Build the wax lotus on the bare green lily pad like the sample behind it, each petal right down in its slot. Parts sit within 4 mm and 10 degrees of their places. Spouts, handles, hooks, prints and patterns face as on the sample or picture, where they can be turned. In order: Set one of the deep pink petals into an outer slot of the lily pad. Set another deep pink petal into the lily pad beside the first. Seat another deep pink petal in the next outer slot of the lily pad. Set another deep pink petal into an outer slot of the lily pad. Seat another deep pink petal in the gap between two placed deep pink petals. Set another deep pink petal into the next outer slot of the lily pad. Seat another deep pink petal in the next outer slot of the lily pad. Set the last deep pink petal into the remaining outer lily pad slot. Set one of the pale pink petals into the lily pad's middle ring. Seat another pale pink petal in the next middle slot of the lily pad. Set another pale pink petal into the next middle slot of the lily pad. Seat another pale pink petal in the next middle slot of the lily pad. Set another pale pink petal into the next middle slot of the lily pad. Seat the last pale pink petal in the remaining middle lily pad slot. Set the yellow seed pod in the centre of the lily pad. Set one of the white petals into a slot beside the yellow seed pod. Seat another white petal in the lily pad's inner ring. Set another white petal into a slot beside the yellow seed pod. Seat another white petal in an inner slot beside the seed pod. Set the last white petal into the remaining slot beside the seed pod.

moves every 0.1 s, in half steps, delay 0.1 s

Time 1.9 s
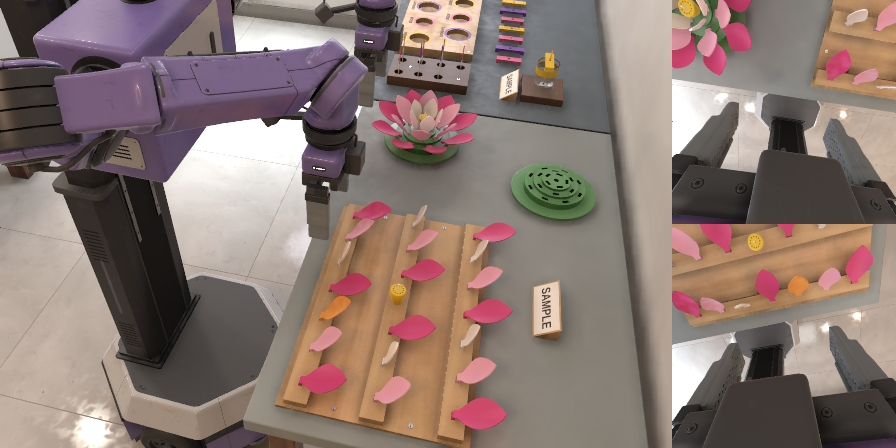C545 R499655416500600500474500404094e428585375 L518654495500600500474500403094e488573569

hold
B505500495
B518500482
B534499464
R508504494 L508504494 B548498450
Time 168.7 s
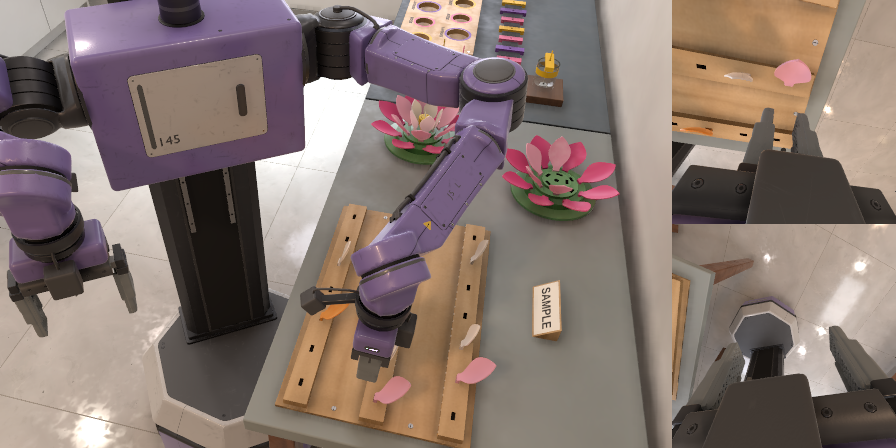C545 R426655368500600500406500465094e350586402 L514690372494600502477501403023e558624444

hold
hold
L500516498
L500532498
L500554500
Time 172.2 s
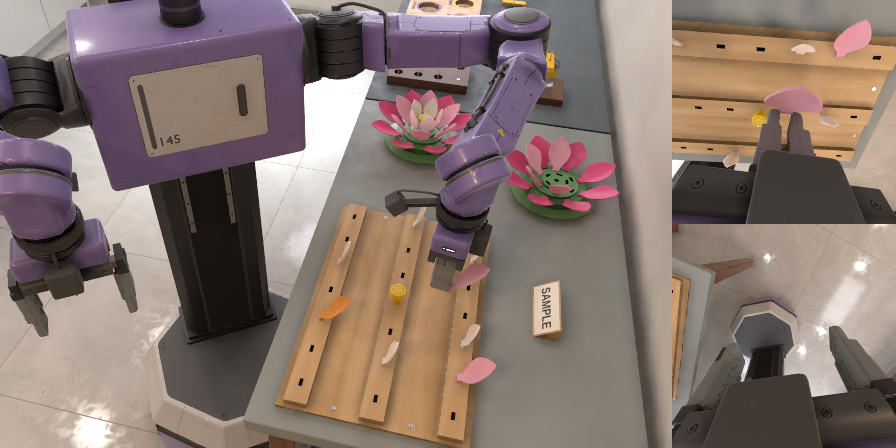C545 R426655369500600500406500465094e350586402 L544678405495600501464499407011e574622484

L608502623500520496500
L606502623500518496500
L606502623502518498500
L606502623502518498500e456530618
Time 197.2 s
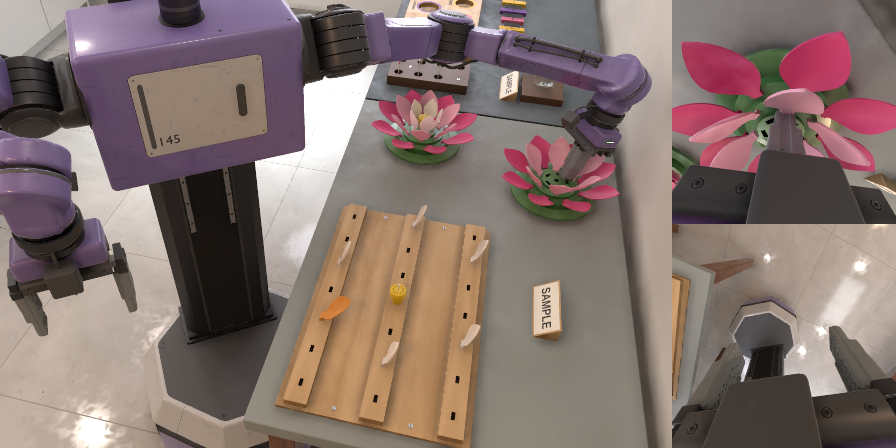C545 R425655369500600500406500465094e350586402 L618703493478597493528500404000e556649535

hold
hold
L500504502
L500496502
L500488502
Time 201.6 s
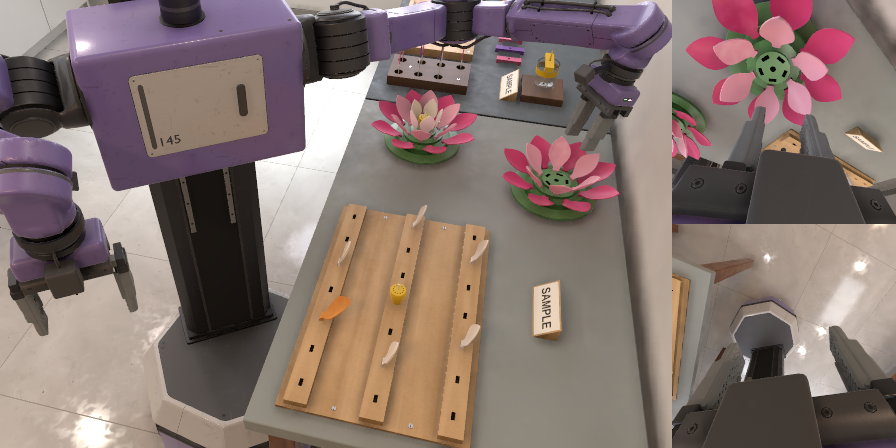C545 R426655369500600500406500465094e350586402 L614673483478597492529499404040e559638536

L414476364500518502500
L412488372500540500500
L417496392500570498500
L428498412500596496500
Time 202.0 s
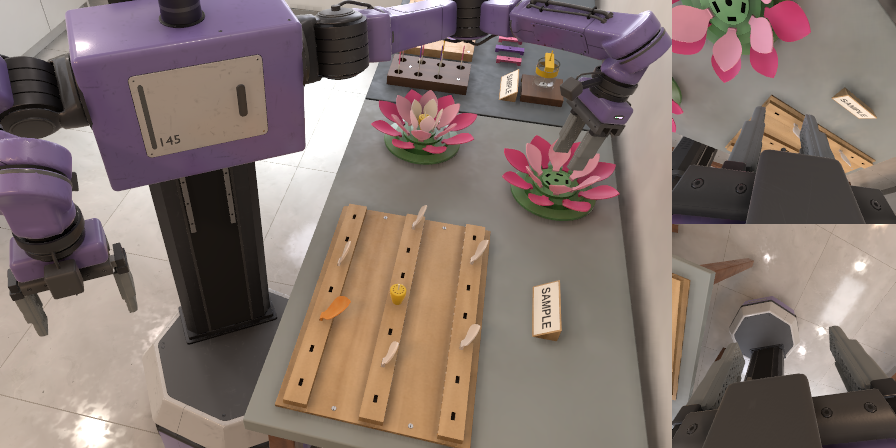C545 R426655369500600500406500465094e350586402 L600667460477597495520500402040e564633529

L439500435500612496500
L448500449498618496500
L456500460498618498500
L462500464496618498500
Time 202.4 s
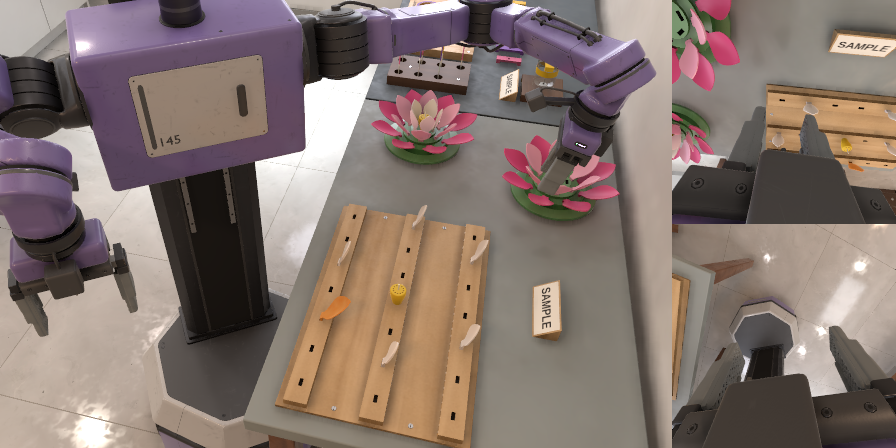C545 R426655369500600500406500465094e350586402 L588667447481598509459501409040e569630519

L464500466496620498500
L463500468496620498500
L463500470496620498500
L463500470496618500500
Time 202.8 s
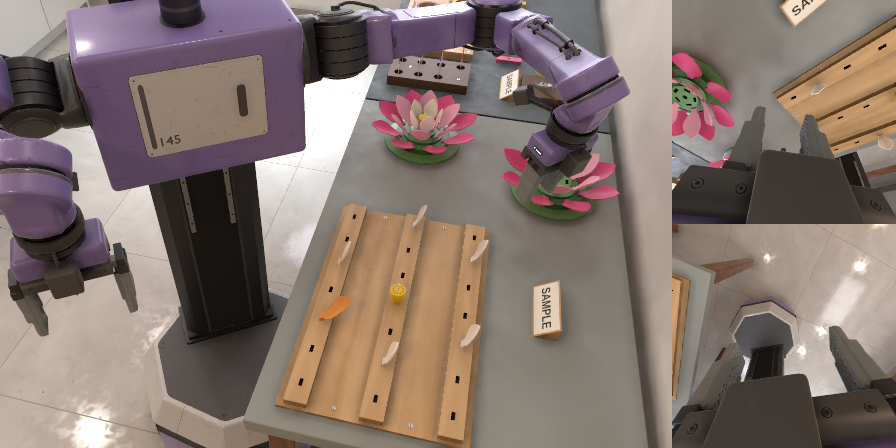C545 R426655369500600500406500465094e350586402 L581667441493598517409500459040e571629513

L461500470494618500500
L460500468494618502500
L459500470494620502500
L457500470496620504500
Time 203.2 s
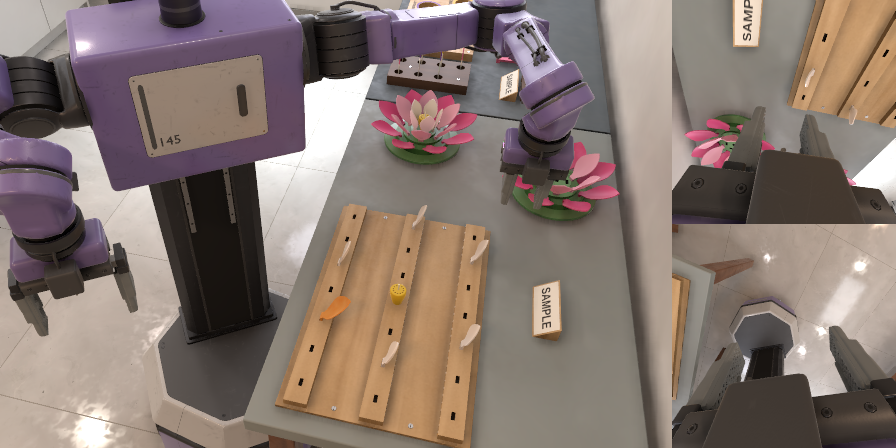C545 R426655369500600500406500465094e350586402 L575667436505599515404500529040e572628510

L457500470496620504500
L455502472498620504500
L455504472498620504500
L453504474500618504500
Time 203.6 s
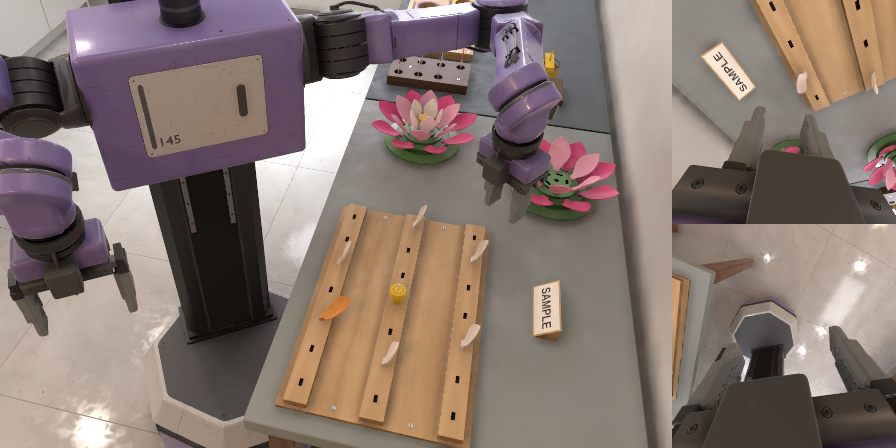C545 R426655369500600500406500465094e350586402 L567668430511599507447500585040e573627509

L451504476500618506500
L449504476500620506500
L451506478500620506500
L451508478502620506500
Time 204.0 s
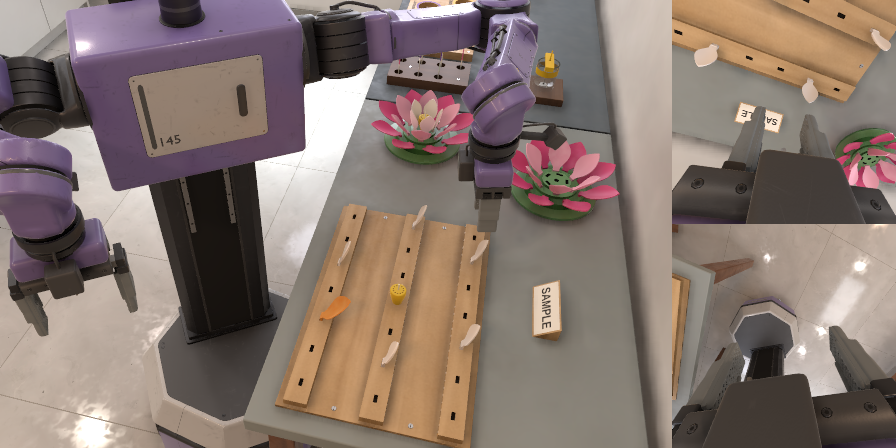C545 R426655369500600500406500465094e350586402 L559668426509600499516499599040e573627507

L451510480504620504500
L449510482504620504500
L449512482504620504500
L449514484504618502500
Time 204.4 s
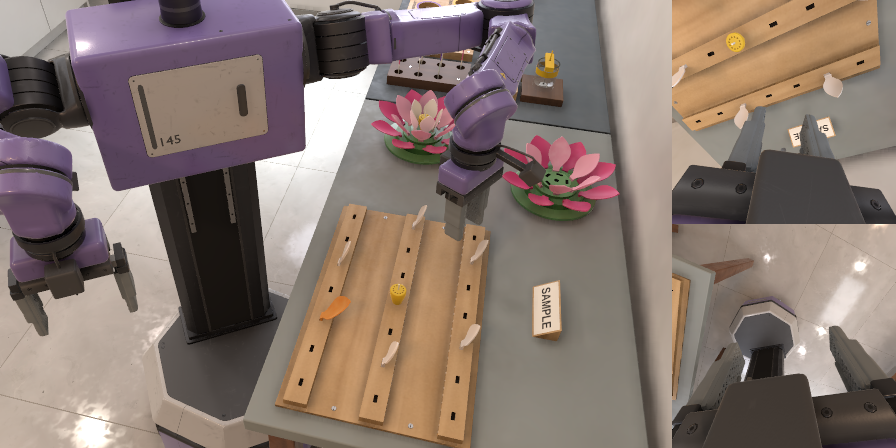C545 R426655369500600500406500465094e350586402 L550670422505600496578499563040e574625504

L447520483504618502500
L443526483504618500500e504498454
L439536481506618500500e505502446
L437548481504614500500e503510442
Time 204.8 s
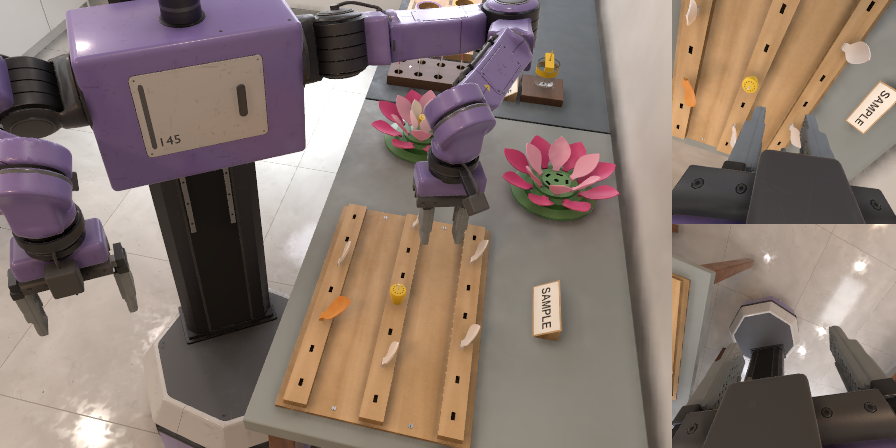C545 R426655369500600500406500465094e350586402 L541673419501600497600499496040e575624498

L441566481504598500500
L451578486502576500500
L468572490500546498500
L484554495500524500500
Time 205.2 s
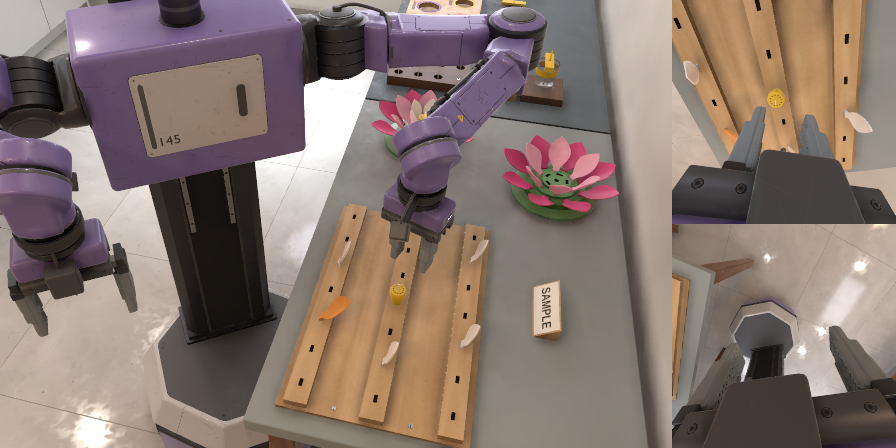C545 R426655369500600500406500465094e350586402 L530684416500600500579500439040e575626487

L494530500
hold
hold
L500500500
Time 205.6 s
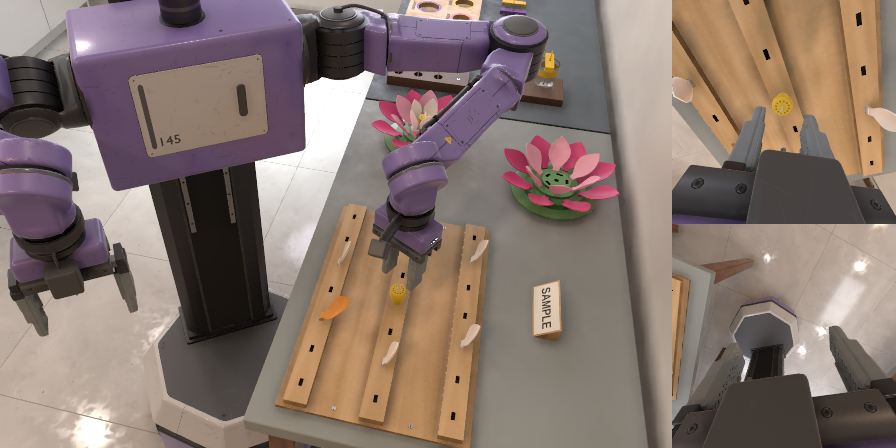C545 R426655369500600500406500465094e350586402 L528691416500600500572500431040e575628485

hold
L500502500
L500512500
L498526500
L498540502
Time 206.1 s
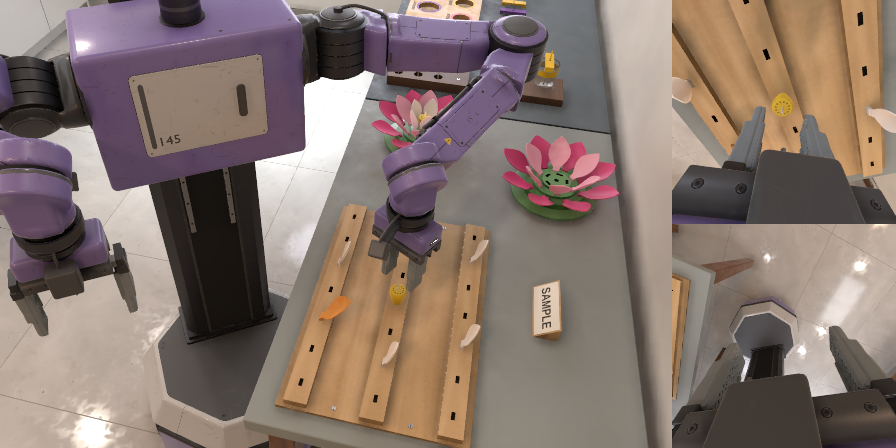C545 R426655369500600500406500465094e350586402 L528692416500600500573500431040e575628485

L498548502
L500546502
L500538500
L500522500
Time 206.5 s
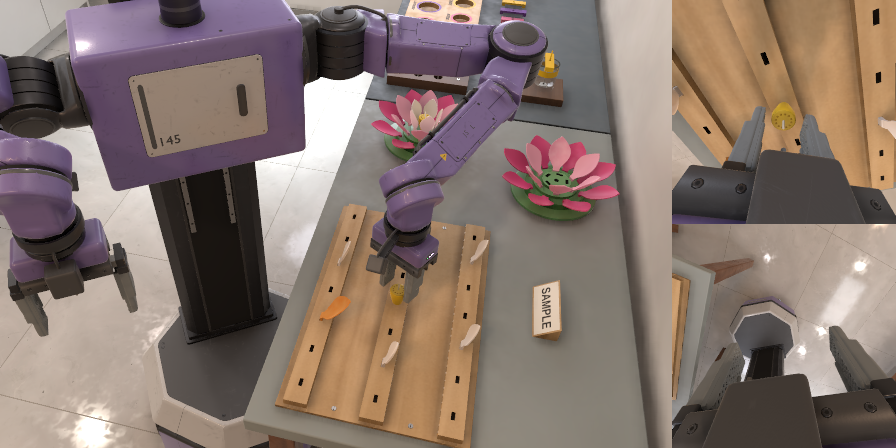C545 R426655369500600500406500465094e350586402 L528700416500600500573500431040e575630484

L500510500
L500502500
L500500500500500500481
hold
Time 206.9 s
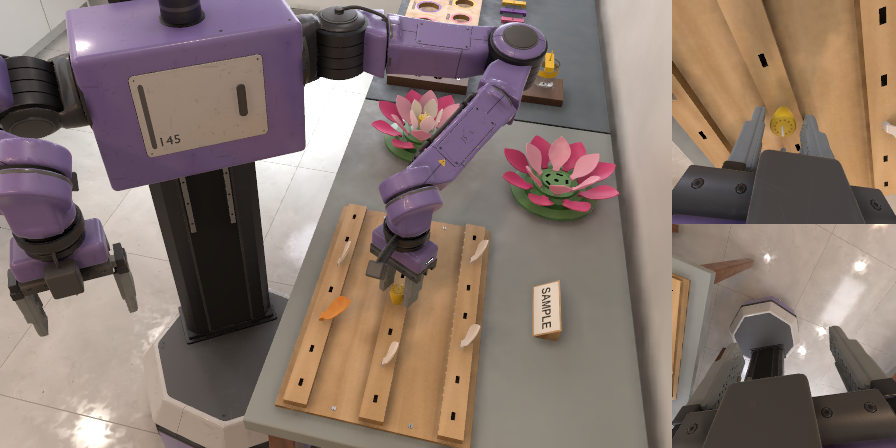C545 R426655369500600500406500465094e350586402 L528702416500600500573500431040e575631484

hold
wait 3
L500490500
L500474500
L500448500
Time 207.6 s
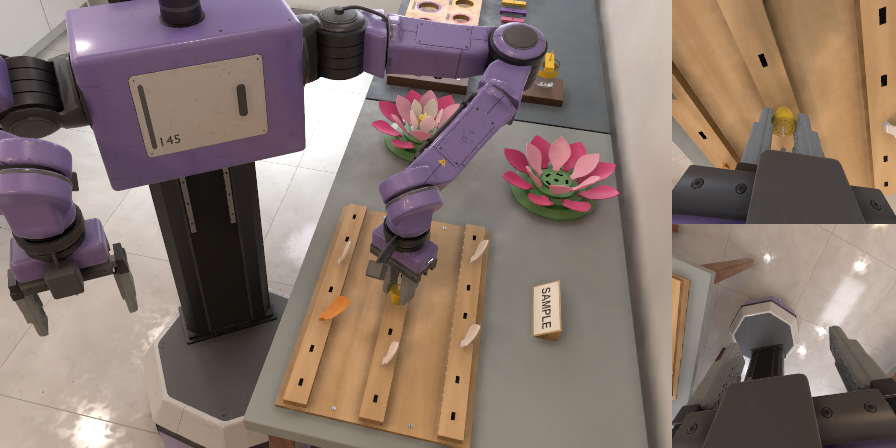C545 R426655369500600500406500465094e350586402 L528702416500600500573500431026e575631484

L500426502
L502400502500498500500
L508386506500492500500e501472520
L533394520500468500500
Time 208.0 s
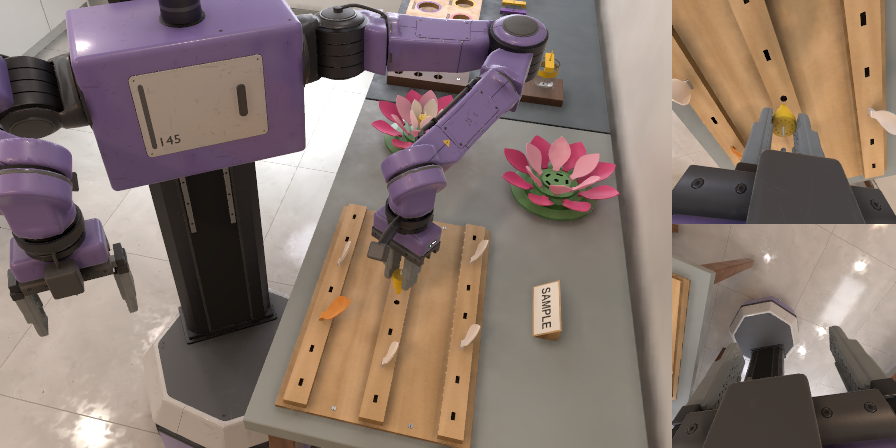C545 R426655369500600500406500465094e350586402 L528690416500600500573500431026e575627485

L560418537500440500500
L576448548502410500500
L576472550502392500500
L568488545502382500500
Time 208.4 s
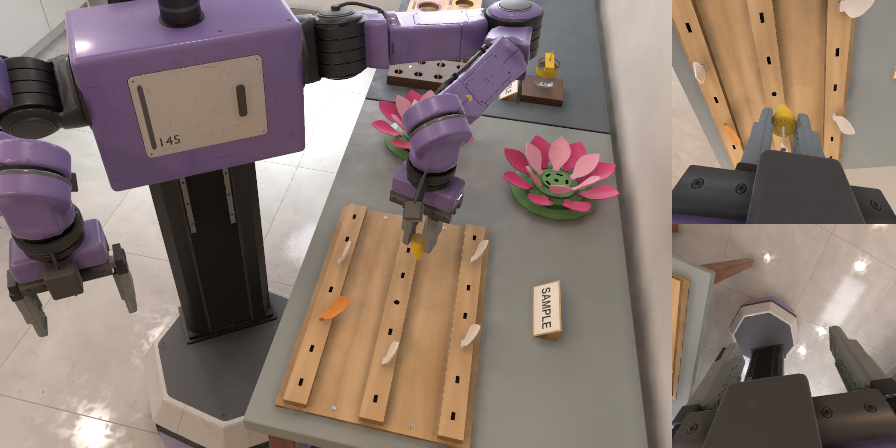C545 R426655369500600500406500465094e350586402 L536674421500600499590500456026e575624496

L562496541502378500500
L556498537502378500500
L554500537502378500500
L554500537502378500500
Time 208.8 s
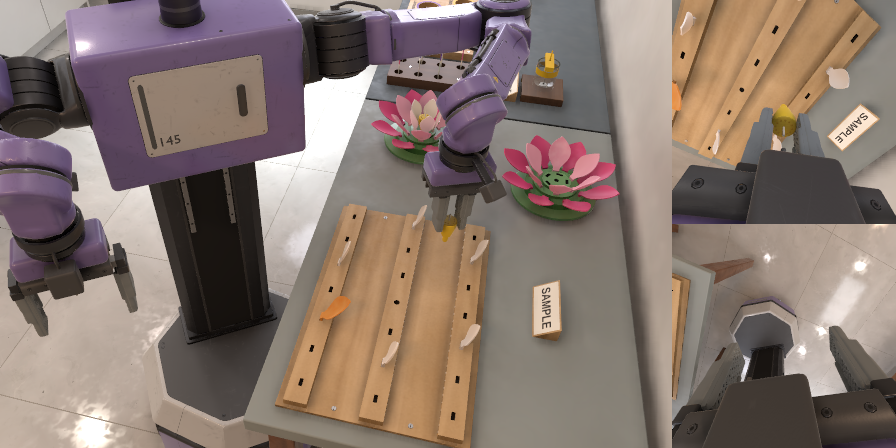C545 R426655369500600500406500465094e350586402 L547673428499600500597501526026e573627508

L554500539500378500500
L554500539500378500500
L552500539500378500500
L552500539502378500500e484504543
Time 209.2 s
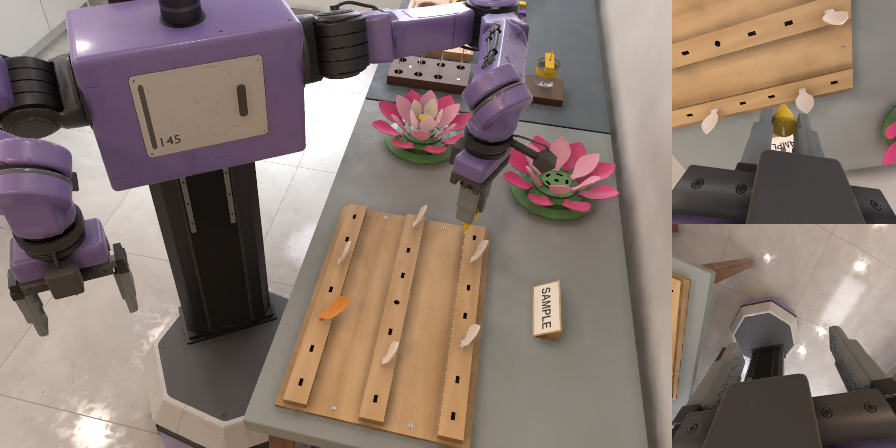C545 R426655369500600500406500465094e350586402 L557673435499600499554501584026e570631517

L550500538502378500500
L550500540502378500500
L550500540500378500500
L550500542500378500500
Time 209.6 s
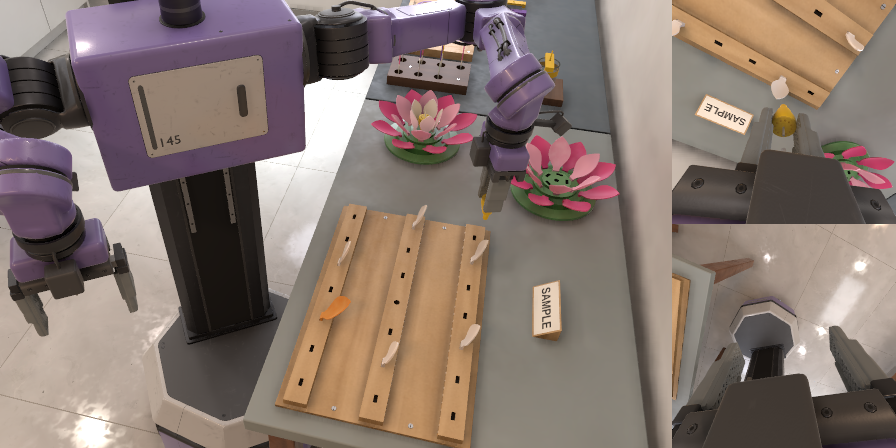C545 R426655369500600500406500465094e350586402 L566673441499600499483500599026e567632525

L550500542500380500500
L548500542502378500500
L548500544502378500500
L546500544500378500500
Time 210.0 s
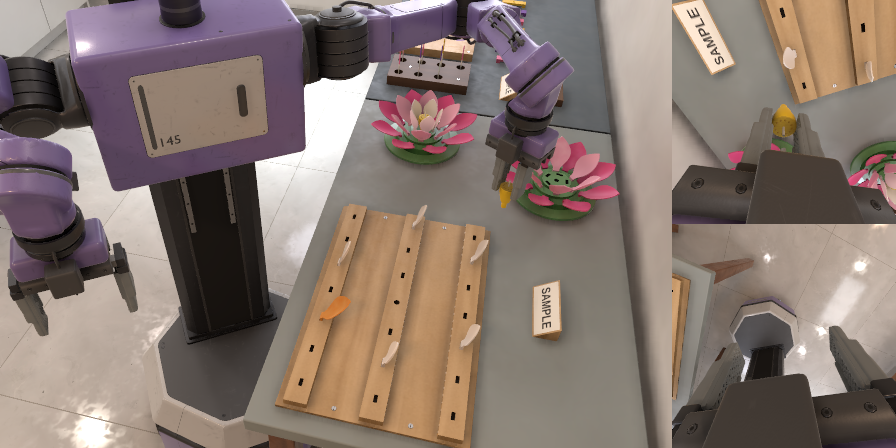C545 R426655369500600500406500465094e350586402 L575673449500600499421500562026e563632531

L548500544500378500500
L546500546500380500500
L546500546500380500500
L546498546500380500500
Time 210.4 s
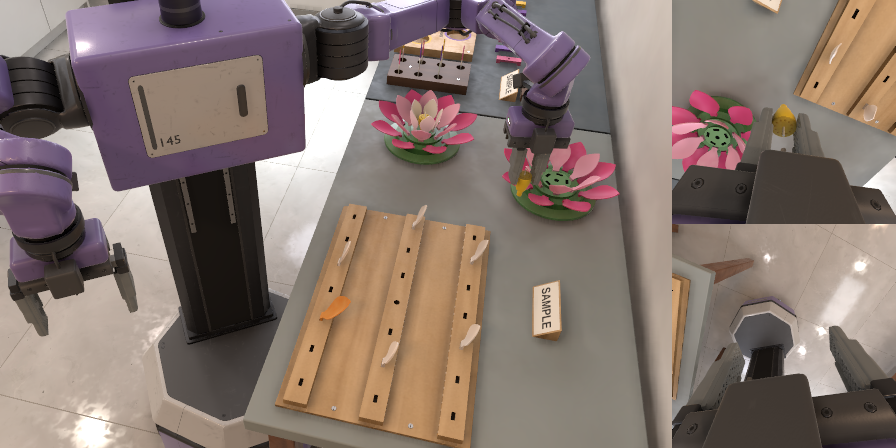C545 R426655369500600500406500465094e350586402 L583673457500600499400500493026e559630537

L546500546500378500500
L544500548500378500500
L544500548500378500500
L542500550500378500500
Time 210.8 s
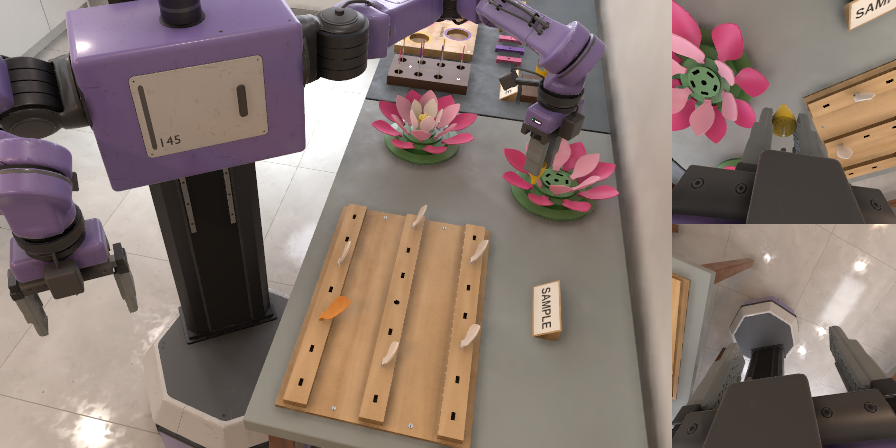C545 R426655369500600500406500465094e350586402 L591673465501600499431500428026e555627541

L542498550500378500500e481478517
L544500552500380500500e483478513
L545500554500380500500e483478513
L553504563500380500500
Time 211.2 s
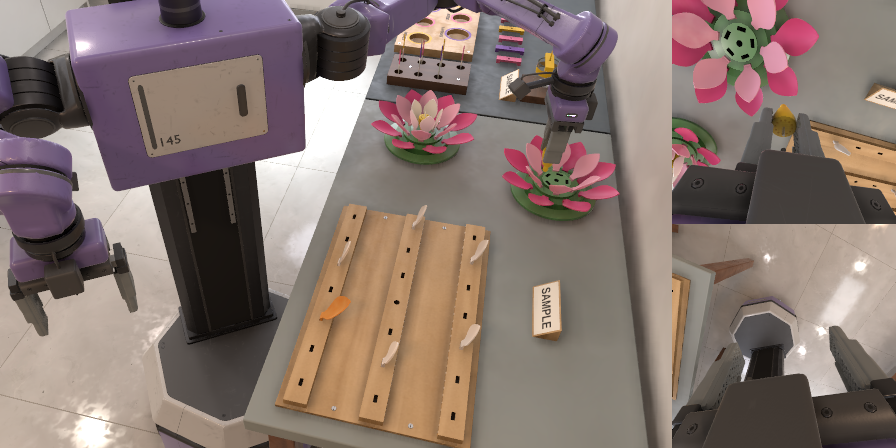C545 R426655369500600500406500465094e350586402 L599673474501600500498500400026e552623544

L559510571500386500500
L560526575500408498500
L555544569500434498500
L536570548500464498500
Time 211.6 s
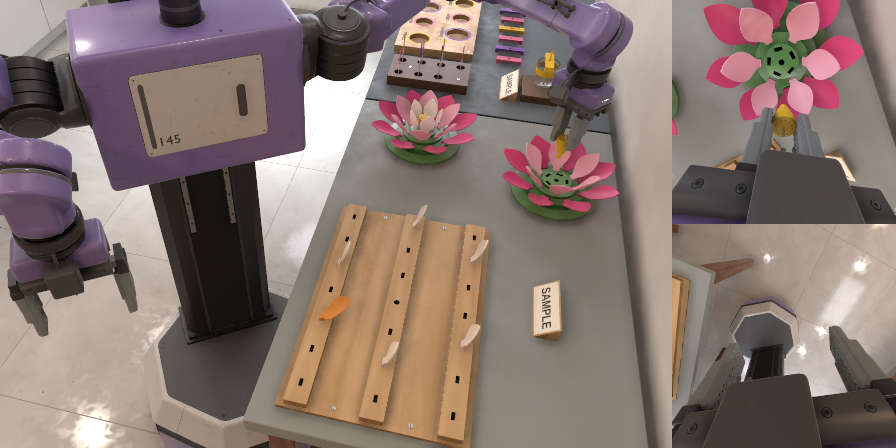C545 R426655369500600500406500465094e350586402 L608675485500600500561500421026e550619545

L519586523
L504580506
L500558500500500500500
L498530498
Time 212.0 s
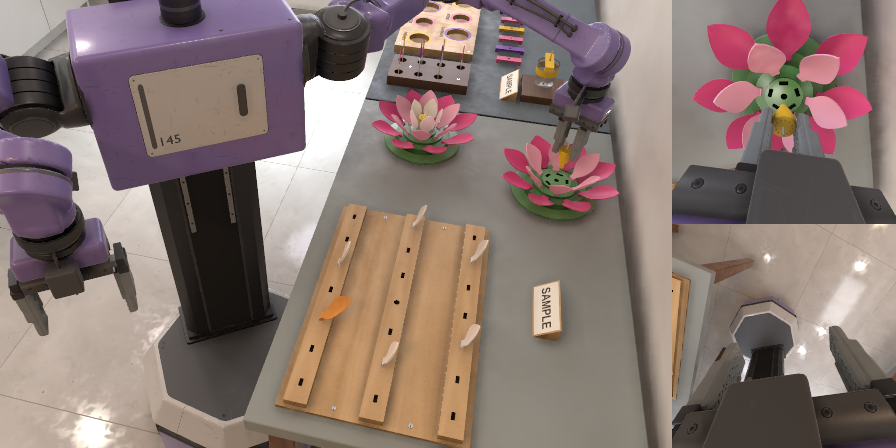C545 R426655369500600500406500465094e350586402 L613688491501600500573500432026e550620545

L498512498
hold
hold
L500500500
